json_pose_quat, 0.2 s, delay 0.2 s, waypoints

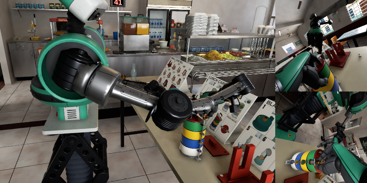R 522 -58 241, 19 38 -90, -86 52 4, 1, tips 15 36 125, 16 60 127, 7 43 74, -9 40 66, -21 39 59. L 455 10 196, 30 -45 -84, -72 47 -51, 29, tips 15 -16 125, 15 -78 125, 6 -43 74, -10 -41 66, -22 -39 59. Base. Camera 85 -799 646, 17 92 -35, 98 -17 2
{"right": {"position": [0.522, -0.058, 0.241], "rotation": [0.182, -0.476, 0.851, 0.122], "gripper": 0.001, "thumb": [0.015, 0.036, 0.125], "index": [0.016, 0.060, 0.127], "middle": [0.007, 0.043, 0.074], "ring": [-0.009, 0.040, 0.066], "little": [-0.021, 0.039, 0.059]}, "left": {"position": [0.455, 0.010, 0.196], "rotation": [0.037, -0.431, 0.857, -0.279], "gripper": 0.029, "thumb": [0.015, -0.016, 0.125], "index": [0.015, -0.078, 0.125], "middle": [0.006, -0.043, 0.074], "ring": [-0.010, -0.041, 0.066], "little": [-0.022, -0.039, 0.059]}, "base": [0.000, 0.000, 0.000]}

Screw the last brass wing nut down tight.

{"right": {"position": [0.526, -0.059, 0.239], "rotation": [0.053, 0.039, 0.992, 0.112], "gripper": 0.000, "thumb": [0.016, 0.045, 0.122], "index": [0.018, 0.048, 0.123], "middle": [0.007, 0.043, 0.070], "ring": [-0.010, 0.040, 0.061], "little": [-0.021, 0.039, 0.056]}, "left": {"position": [0.456, 0.012, 0.184], "rotation": [0.028, -0.437, 0.860, -0.262], "gripper": 0.014, "index": [0.016, -0.063, 0.123], "ring": [-0.010, -0.041, 0.065], "little": [-0.021, -0.039, 0.058]}, "base": [0.000, 0.000, 0.001]}
